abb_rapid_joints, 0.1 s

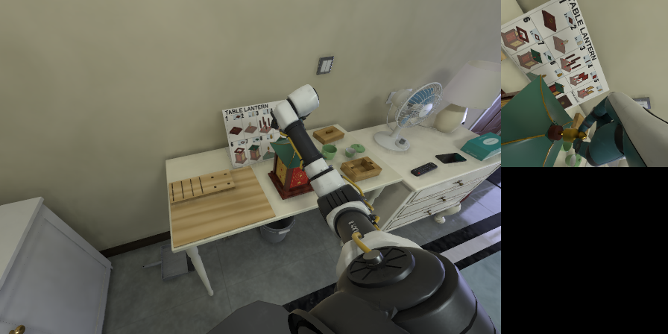R joints 33 40 85 7 -82 -5, 510 -598 313, -12 -48 -87, 97 -26 1, 3, tips 16 32 124, 16 57 125, 6 44 65, -10 42 58, -20 39 54. Torso joints 445. Base. Head -34 43. Camera 60 -53 752, 60 -41 -69, -57 -82 0
MoveAbsJ [32.6,40.3,84.5,7.4,-82.3,-5.3], vmax, fine, tool0;
g_MoveTo 3.1;
Set_thumb [15.7,32.4,124.2];
Set_index [16.2,57.0,125.2];
Set_middle [6.4,44.1,65.0];
Set_ring [-9.8,42.4,58.3];
Set_little [-20.4,39.5,53.7];
Set_torso [444.7];
Set_base [0.0,0.0,0.0];
Set_head [-34.5,43.2];

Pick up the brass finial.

MoveAbsJ [31.3,40.4,85.6,6.6,-81.1,-4.3], vmax, fine, tool0;
g_MoveTo 0.0;
Set_thumb [16.4,38.0,122.8];
Set_index [17.0,51.4,123.4];
Set_middle [6.4,44.6,64.6];
Set_ring [-10.0,42.6,57.9];
Set_little [-20.0,39.9,53.6];
